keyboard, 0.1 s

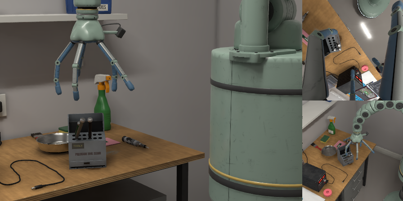R -174 234 1372, -1 100 1, -79 0 -62, 149, tips 0 -83 192, 139 -45 165, 47 65 192, -47 65 192, -139 -45 165. Camera 494, 0 19 98, 100 0 0

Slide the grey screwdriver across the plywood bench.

> d8 f4 w21 x16 thumb 0 3 0 middle -2 -3 0 ring 2 -3 0
